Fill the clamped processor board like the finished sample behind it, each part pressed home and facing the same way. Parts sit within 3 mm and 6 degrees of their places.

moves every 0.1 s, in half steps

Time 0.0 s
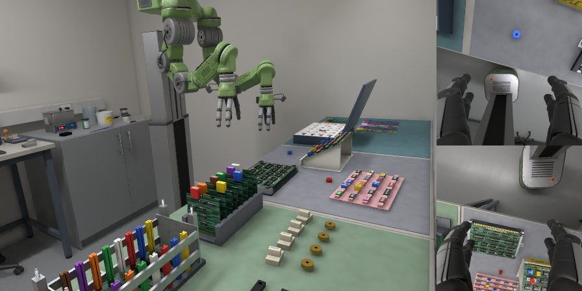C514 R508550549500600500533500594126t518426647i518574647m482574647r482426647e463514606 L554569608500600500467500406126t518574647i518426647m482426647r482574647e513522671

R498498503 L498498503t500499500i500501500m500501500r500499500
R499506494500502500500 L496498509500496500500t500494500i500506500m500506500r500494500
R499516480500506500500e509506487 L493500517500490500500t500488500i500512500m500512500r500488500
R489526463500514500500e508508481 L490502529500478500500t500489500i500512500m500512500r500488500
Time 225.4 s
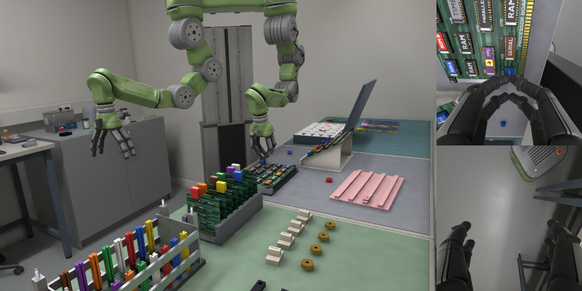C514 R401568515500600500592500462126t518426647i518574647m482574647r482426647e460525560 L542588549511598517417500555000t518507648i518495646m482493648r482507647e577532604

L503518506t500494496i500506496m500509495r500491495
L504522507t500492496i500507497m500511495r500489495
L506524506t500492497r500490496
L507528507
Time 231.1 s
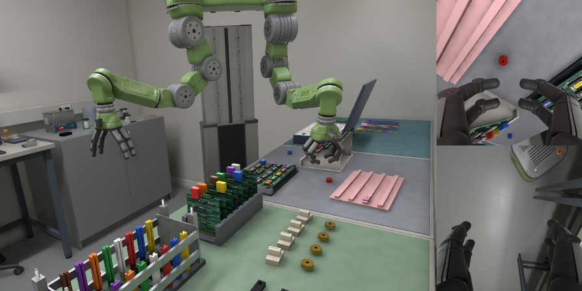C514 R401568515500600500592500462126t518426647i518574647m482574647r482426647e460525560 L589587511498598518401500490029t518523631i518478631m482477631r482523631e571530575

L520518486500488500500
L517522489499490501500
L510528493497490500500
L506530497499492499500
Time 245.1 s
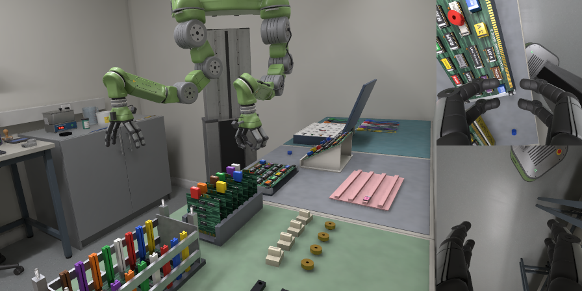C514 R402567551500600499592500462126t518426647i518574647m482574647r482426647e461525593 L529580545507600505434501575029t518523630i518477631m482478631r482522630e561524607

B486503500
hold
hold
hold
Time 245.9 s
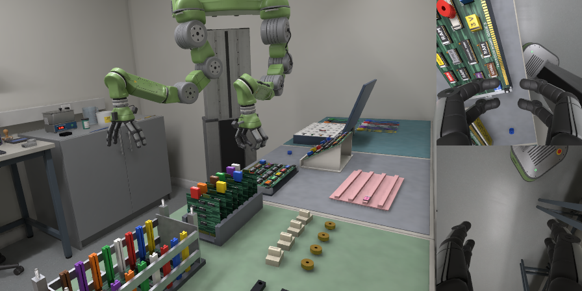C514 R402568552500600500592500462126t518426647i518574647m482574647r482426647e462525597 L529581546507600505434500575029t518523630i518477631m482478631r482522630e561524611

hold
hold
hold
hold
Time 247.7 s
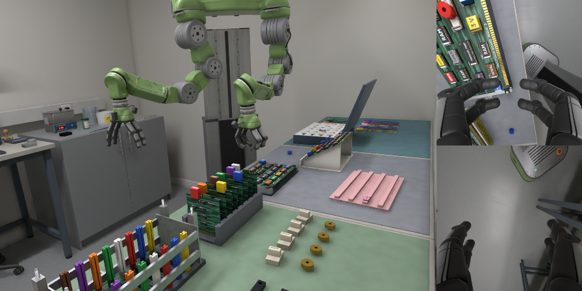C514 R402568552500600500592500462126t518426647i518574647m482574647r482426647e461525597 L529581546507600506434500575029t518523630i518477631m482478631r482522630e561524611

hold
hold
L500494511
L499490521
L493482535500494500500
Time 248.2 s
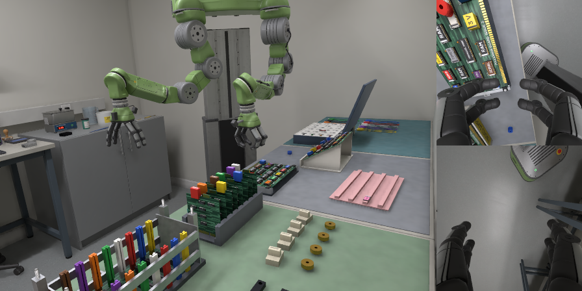C514 R402568552500600500592500462126t518426647i518574647m482574647r482426647e461525597 L529579548507600505434500575029t518523630i518477631m482478631r482522630e561524612

L490476547500486500500
Re500502500 L486472562500474500500e516486535
Re500504500 L482468572500460500500e518482538
L479464578501444499500
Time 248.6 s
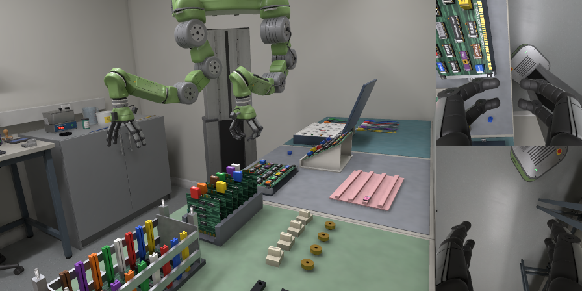C514 R402568552500600500592500462126t518426647i518574647m482574647r482426647e461525597 L525573561505600506418501558029t518523630i518477631m482478631r482522630e564521619

L478464579503428500500
L473466581503414500500
L475470582503402500500
L479478581504396501500e530514532
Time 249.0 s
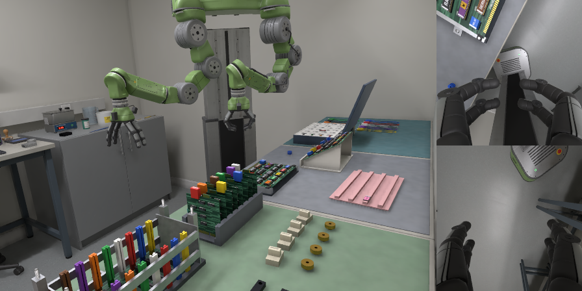C514 R402568552500600500592500462126t518426647i518574647m482574647r482426647e461525597 L520567576501600509400500507029t518523630i518477631m482478631r482522630e569522627

Re500500500 L486490579504394501500e535522532
L500516568504394501500
L514538551504394501500
L528554528504394501500
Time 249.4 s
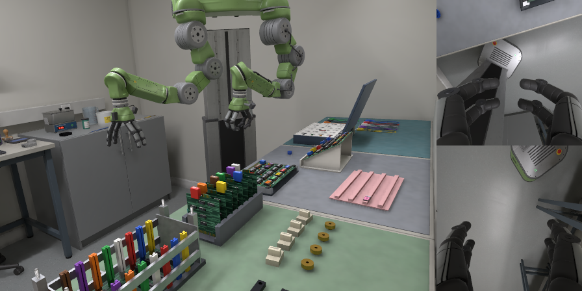C514 R402568552500600500592500462126t518426647i518574647m482574647r482426647e461525597 L520571591492599508430500429029t518523630i518477631m482478631r482522630e578531634

L540560511503394503500
L554556503503394503500e544516561
L565548500501394501500
L575536498501394501500
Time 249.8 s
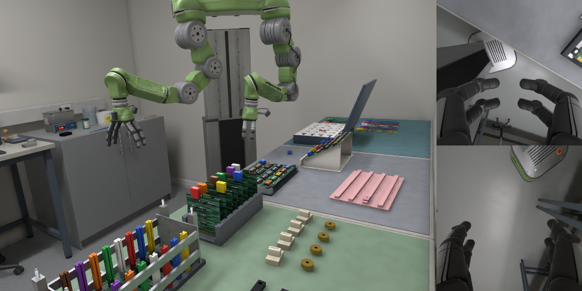C514 R402568552500600500592500462126t518426647i518574647m482574647r482426647e461525597 L531582590487599500499500400029t518523630i518477631m482478631r482522630e586536646

L582526497499394501500
L588516497499394501500
L592512498499394501500
L593506497499396501500
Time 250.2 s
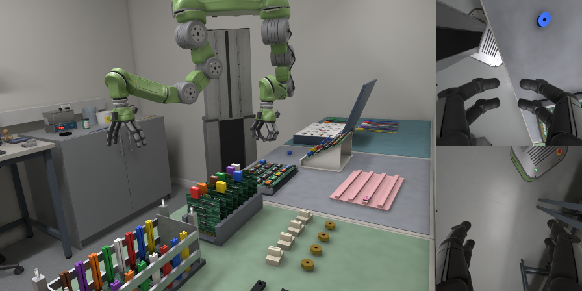C514 R402568552500600500592500462126t518426647i518574647m482574647r482426647e461525597 L550585589488599490568501427029t518523630i518477631m482478631r482522630e586533664

L595504498499394499500
L598502501499394499500
L598504504499398499500
L593516505499406499500
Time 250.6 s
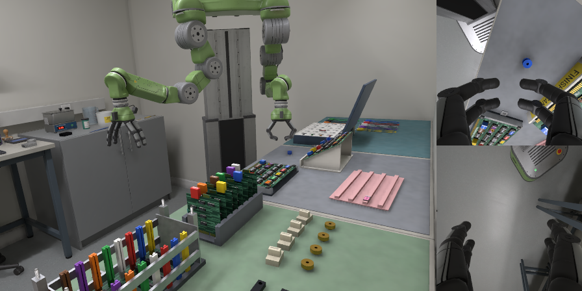C514 R402568552500600500592500462126t518426647i518574647m482574647r482426647e461525597 L569585590498599484600501493029t518523630i518477631m482478631r482522630e568528676

L581530507500416497500
L557542506500432497500
L531546503500448497500
L514538503499464499500
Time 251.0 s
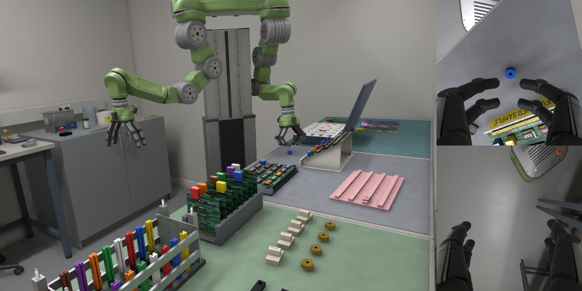C514 R402568552500600500592500462126t518426647i518574647m482574647r482426647e461525597 L579594591506599484593500538029t518523630i518477631m482478631r482522630e556529675

L507526501500478500500
L504514501500490500500
hold
hold
hold
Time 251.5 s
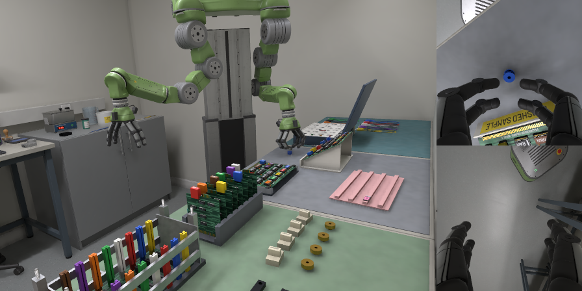C514 R402568552500600500592500462126t518426647i518574647m482574647r482426647e461525597 L580596591507599484590501544029t518523630i518477631m482478631r482522630e556530675

hold
hold
L501500499
hold
hold
L500500500
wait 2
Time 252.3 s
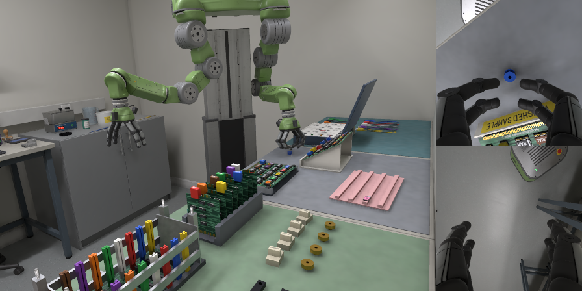C514 R402568552500600500592500462126t518426647i518574647m482574647r482426647e461525597 L580596591507599484590501544029t518523630i518477631m482478631r482522630e557530675

hold
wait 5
L503514500
L503526500
L503528500
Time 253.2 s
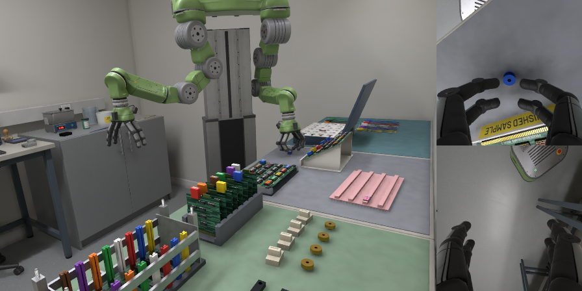C514 R402568552500600500592500462126t518426647i518574647m482574647r482426647e461525597 L580600590507599485590501544029t518523630i518477631m482478631r482522630e557530674

L501522501
L501514501
L500508500t500497500i500503500m500503500r500497500
L500504500t500494500i500505500m500505500r500495500
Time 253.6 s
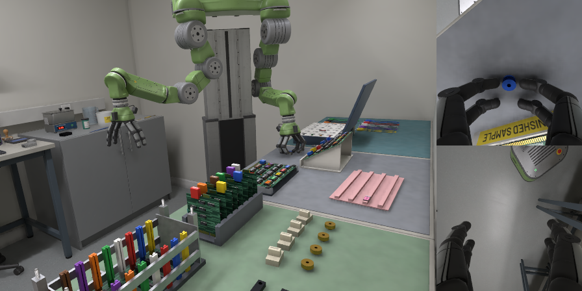C514 R402568552500600500592500462126t518426647i518574647m482574647r482426647e461525597 L580603590507599485590500544027t518521630i518479631m482479631r482521630e557531674

Lm500505500
Li500505500m500505500r500496500
Lt500498500m500503500r500497500
Lt500501500i500503499m500503499r500497499
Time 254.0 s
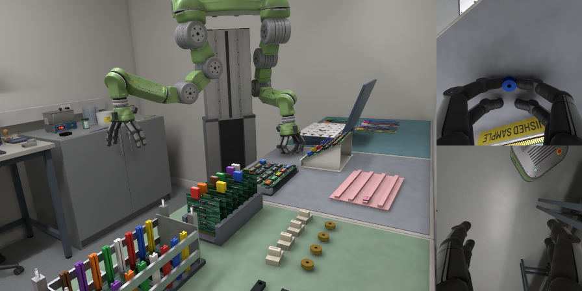C514 R402568552500600500592500462126t518426647i518574647m482574647r482426647e461525597 L580603591507599485590501544018t518517630i518483631m482484631r482517630e557531674

Lt500499499i500505498m500504498r500495498
Lr500496498
Lt500496498i500505498m500505498r500496498
L501492499r500497499
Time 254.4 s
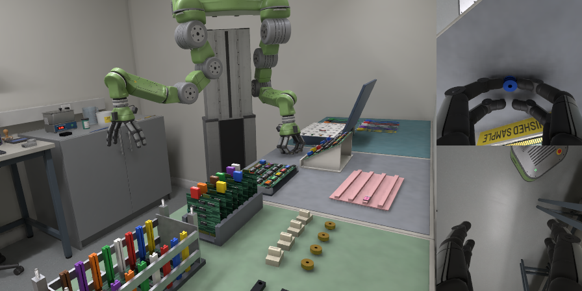C514 R402568552500600500592500462126t518426647i518574647m482574647r482426647e461525597 L580603591507599485590501544016t518517630i518485630m482488629r482512628e557531674

L501484499
L501474501t500497499
L501466501501502499500t500498500i500504499m500500501r500500501
L499454499503510497500i500503499m500499501r500501501
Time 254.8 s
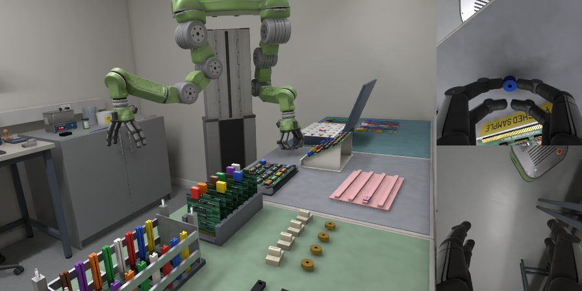C514 R402568552500600500592500462126t518426647i518574647m482574647r482426647e461525597 L580597590507599485590500543016t518517630i518485630m482490629r482511628e557530674

L493448493504524496500i500502500m500498502r500502502
L483450477507542496500t500499499m500498501
L472460460511560494500r500502501
L462474448514580491500
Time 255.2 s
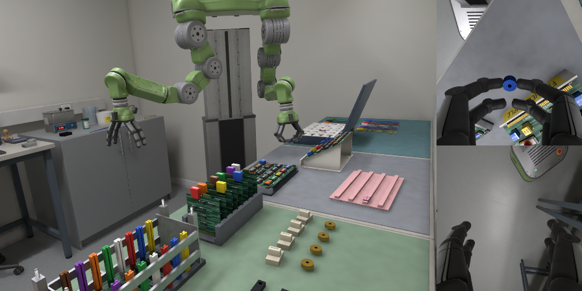C514 R402568552500600500592500462126t518426647i518574647m482574647r482426647e461525597 L576587585507599488599494509017t518517630i518484631m482488630r482512630e565532670

L456488442514594491500t500499500i500502499m500499500
L453498442516602493500
L452502444517604494500
L452502449516606496500
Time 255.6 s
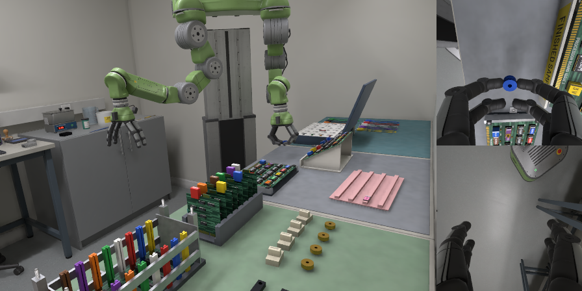C514 R402568552500600500592500462126t518426647i518574647m482574647r482426647e461525597 L566587573506600495579492440017t518517631i518484631m482487630r482513630e573538653

L455500452516606499500r500501500
L457500455514606500500
L460500455513606501500
L465500456513606504500
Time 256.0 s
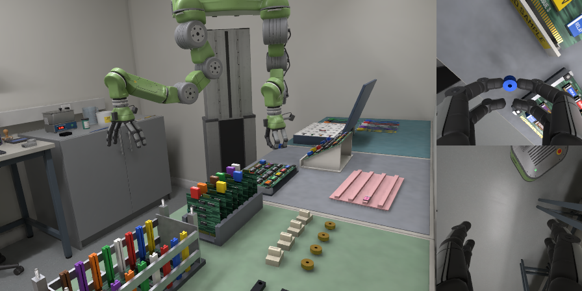C514 R402568552500600500592500462126t518426647i518574647m482574647r482426647e461525597 L556587563505600502515501401017t518517631i518484631m482487630r482514630e572538638

L467498456514606506500
L470496456513606507500m500499500
L472496455513606510500
L476496453511606511500
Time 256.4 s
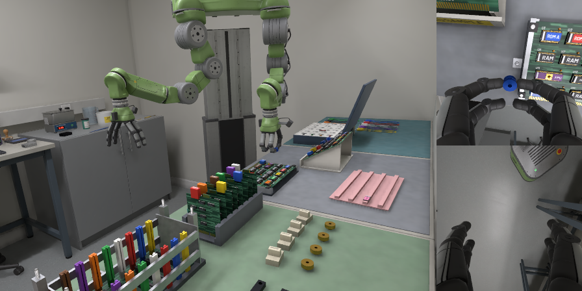C514 R402568552500600500592500462126t518426647i518574647m482574647r482426647e461525597 L550586554504600509442510419017t518517631i518484631m482486630r482514630e568535623

L479496453511606514500
L482498453510602516500
L484500456510596516500
L490504465507580513500
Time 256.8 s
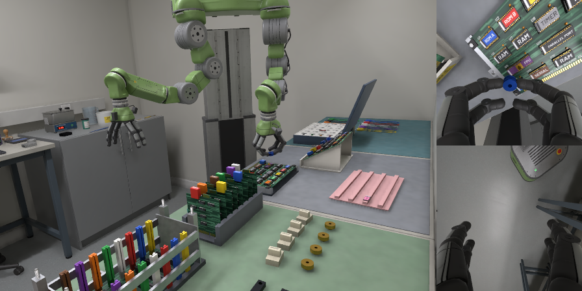C514 R402568552500600500592500462126t518426647i518574647m482574647r482426647e461525597 L546587544502599515403506478017t518517631i518484631m482486630r482514630e565530610

L493508473504564513500
L496510484503544508500
L499510493501526504500
L500506497500512503500
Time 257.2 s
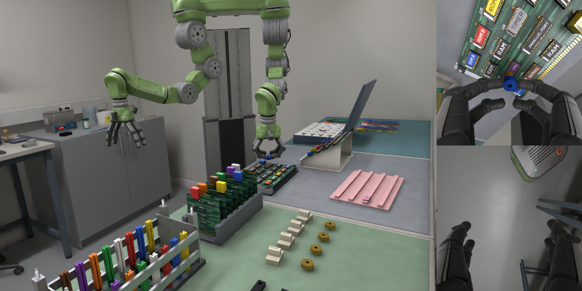C514 R402568552500600500592500462126t518426647i518574647m482574647r482426647e461525597 L545589541502598518400501507017t518517631i518484631m482486630r482514630e563528604

L501502501
hold
hold
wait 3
L501498504
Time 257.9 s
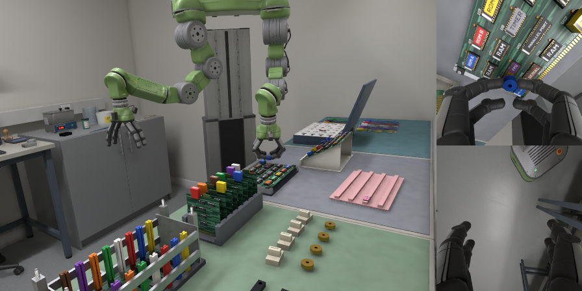C514 R402568552500600500592500462126t518426647i518574647m482574647r482426647e461525597 L545589540501598517400500507017t518517631i518484631m482486630r482514630e563528604

hold
hold
hold
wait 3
L501512504500498500500
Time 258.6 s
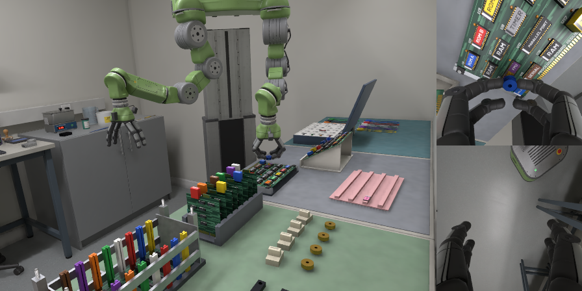C514 R402568552500600500592500462126t518426647i518574647m482574647r482426647e461525597 L545589541501598517400500507017t518517631i518484631m482486630r482514630e563528605

L501524504
L501522504
L501512501
L503506503
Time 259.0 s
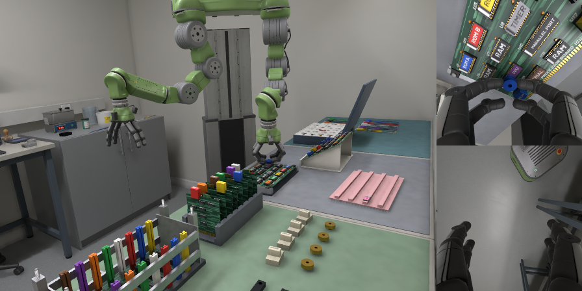C514 R402568552500600500592500462126t518426647i518574647m482574647r482426647e461525597 L545593541501598518400500506017t518517631i518484631m482486630r482514630e563530605

L503504503i500501499
L501504504t500499500i500501500
L500504503t500501500i500499500
Lt500502500i500499500m500498500r500502500
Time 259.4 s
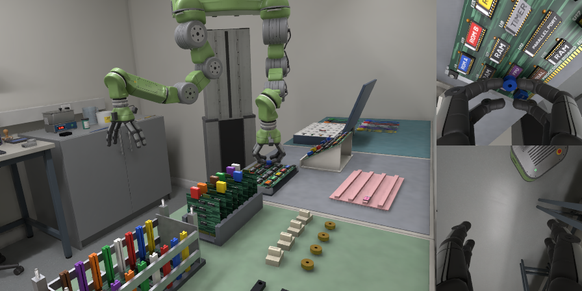C514 R402568552500600500592500462126t518426647i518574647m482574647r482426647e461525597 L545594541501598517400500506018t518518631i518484631m482486630r482514630e564530605

Lt500503500i500498500m500497500r500503500
Lt500503500i500497500m500496500r500504500
Lt500505500i500495500m500494500r500506500
Lt500503500
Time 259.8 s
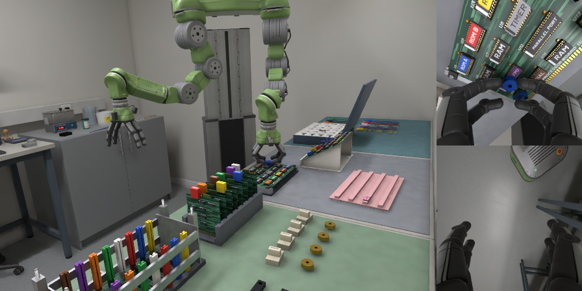C514 R402568552500600500592500462126t518426647i518574647m482574647r482426647e461525597 L545594541501598517400500506025t518521631i518481631m482482630r482518630e564531605

Lt500501500m500496501r500504501
L501496501
L501490501
L503482503t500494500i500504500m500503500r500497500
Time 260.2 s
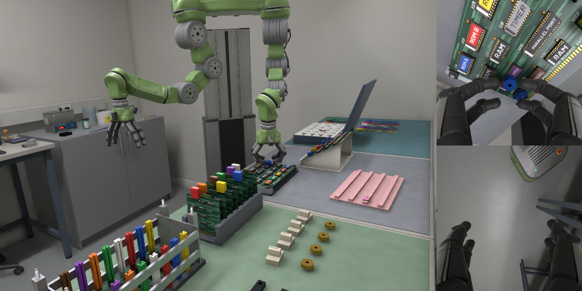C514 R402568552500600500592500462126t518426647i518574647m482574647r482426647e461525597 L545593541501598517400500506028t518523631i518478631m482479631r482521631e564530605

L501480504494500500500t500493500i500506500m500505500r500495500
L501482504490500501500m500505500r500495500
L501490504487500501500t500496500i500506500m500505500r500495500
L500496503484500501500i500506500m500505500r500495500
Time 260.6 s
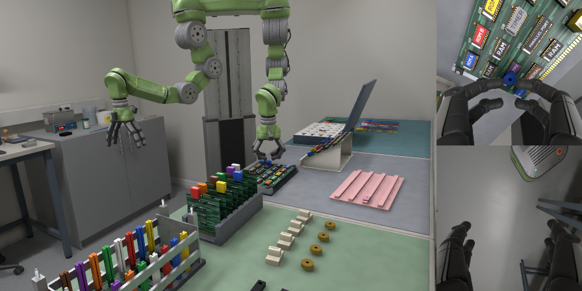C514 R402568552500600500592500462126t518426647i518574647m482574647r482426647e461525597 L545590541501599511400500506016t518516631i518484631m482484631r482516631e564530608

L500502503484500501500t500498500i500506500m500505500r500495500
L501504504484500501500t500497500i500506500m500505500r500495500
L501508504t500496500i500506500m500505500r500495500
L500510503t500496500i500506500m500505500r500495500
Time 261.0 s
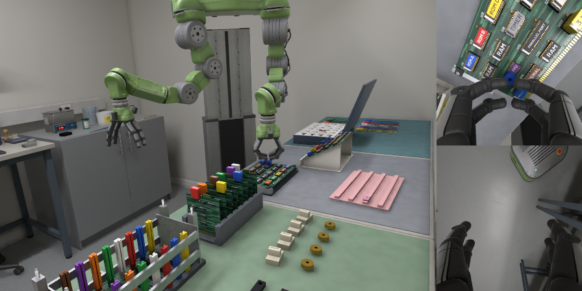C514 R402568552500600500592500462126t518426647i518574647m482574647r482426647e461525597 L545591541500600502400500506007t518513631i518490631m482489631r482511631e566533614

L501512501t500496500i500505500m500505500r500495500
L501516504t500496500m500505500r500495500
L504522507t500496500i500501500
L504526510t500501500i500501500m500502499r500498499
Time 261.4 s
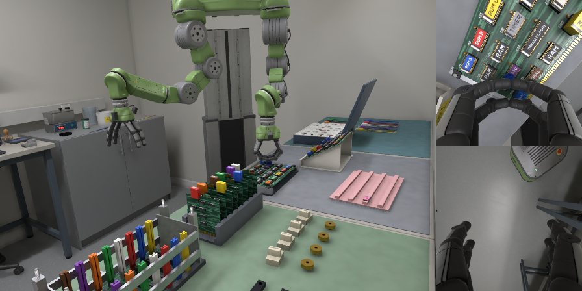C514 R402568552500600500592500462126t518426647i518574647m482574647r482426647e461525597 L545593541500600500400500506000t518508630i518495630m482493632r482507632e566533614

L504532510t500499499i500505498m500505496r500495496
L506536511t500498500i500506499m500506496r500494496
L506534511t500498501
hold
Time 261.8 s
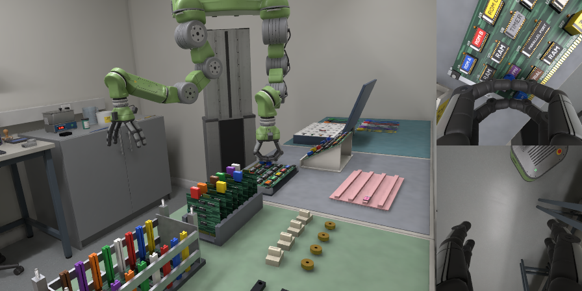C514 R402568553500600500592500462126t518426647i518574647m482574647r482426647e461525597 L545593541500600498400500506000t518508627i518495627m482494630r482506631e566534615

hold
L504512510
L504490510
L501456507t500505507i500495506m500497503r500503503
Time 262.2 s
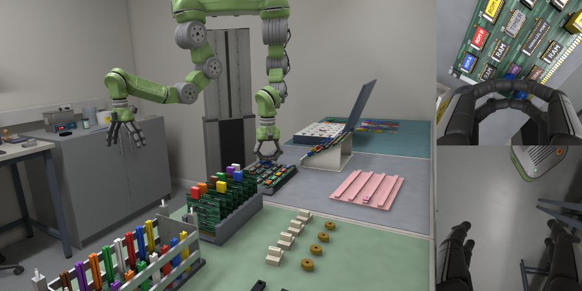C514 R402568552500600500592500462126t518426647i518574647m482574647r482426647e461525597 L545593541500600500400500506000t518508629i518497629m482494630r482506631e566534615

L494424497t500517510i500477511m500479509r500520509
L486414483503500500500t500530512i500465512m500467512r500533512
L474418469504500499500t500527508i500468509m500469509r500531509
L467426456504500499500
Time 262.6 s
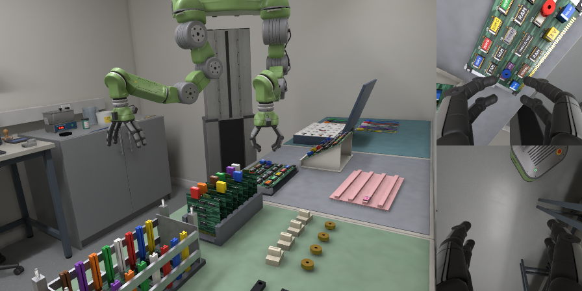C514 R402568552500600500592500462126t518426647i518574647m482574647r482426647e461525597 L543579539500600502400500506042t519530641i518472641m482472641r482528641e564527609

L463432449506500500500
L463436446
L463438449503500500500
L472450460503500500500
